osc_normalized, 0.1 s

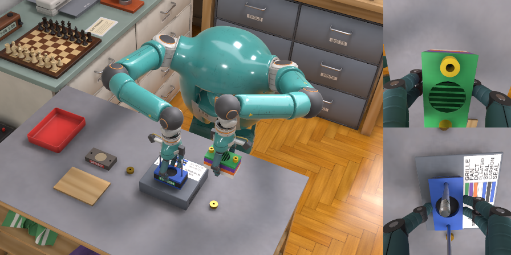R 554 -33 92, 0 0 -100, -99 14 0, 49, tips 0 -33 145, 12 33 147, -12 33 146. L 566 138 199, 0 1 -100, 99 -14 0, 48, tips 0 33 145, 12 -32 147, -12 -32 146. Base. Camera 1637 357 1366, -70 -21 -68, -32 95 3

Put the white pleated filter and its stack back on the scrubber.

[0.000, 0.000, 0.000, 0.000, 0.000, 0.000, 0.46, 0.000, -0.023, 0.007, 0.000, 0.016, 0.006, 0.000, 0.016, 0.006, 0.000, 0.000, 0.000, 0.000, 0.000, 0.000, 0.48, 0.000, 0.000, 0.000, 0.000, 0.000, 0.000, 0.000, 0.000, 0.000, 0.000, 0.000, 0.000]
